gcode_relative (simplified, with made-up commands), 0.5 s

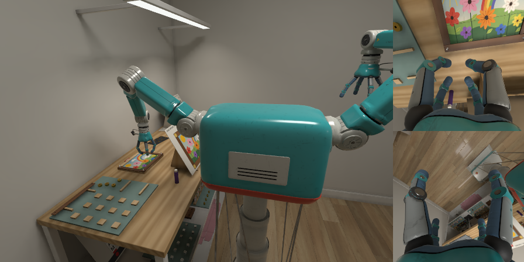R 286 -395 462, -1 0 -100, 0 100 0, 126, tips 0 -73 123, 72 0 123, 0 72 123, -72 0 123. L 202 625 127, -1 -1 -100, 81 58 -2, 39, tips 0 26 123, 27 0 123, 0 -26 123, -26 0 123. Base. Camera -748 -6 654, 89 30 -35, 30 -95 -4

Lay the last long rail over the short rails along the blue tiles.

T1 G91 G1 X-0.6 Y0.9 Z0.4
T2 G91 G1 X-2.9 Y0.5 Z-0.1
M100 (base) -42.6 -6.7 11.2
